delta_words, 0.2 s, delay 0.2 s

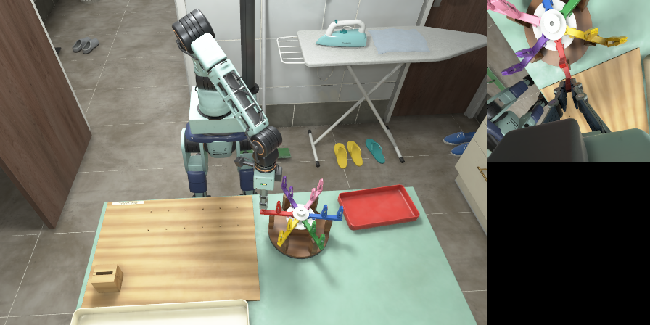R 46 965 703, 0 100 1, -11 1 -99, 11. Base. Camera 1131, -2 74 67, 100 2 0

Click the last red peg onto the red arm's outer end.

R down 15 near 1 close 11 B500500500
